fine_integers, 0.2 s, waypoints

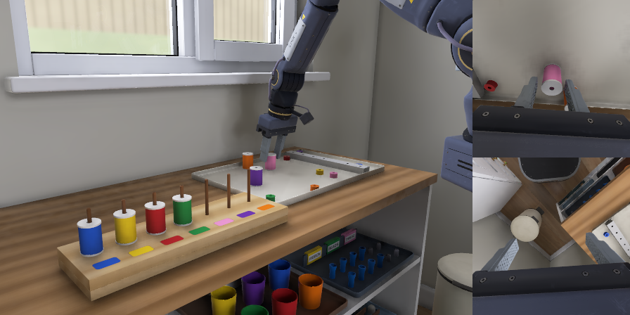R 377 -9 292, 0 0 -100, 0 100 0, 110. L 521 485 45, 21 15 -97, -59 80 0, 44. Base. Camera -527 665 289, 97 -8 -23, -8 -100 0
37726,-944,29154,2,-31395,28,11000,52054,48527,4455,-9065,27485,1105,4370,0,0,0

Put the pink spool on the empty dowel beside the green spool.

37723,-962,29151,2,-31397,11,11000,52010,48505,4091,-9069,27472,1110,2770,-2,12,3
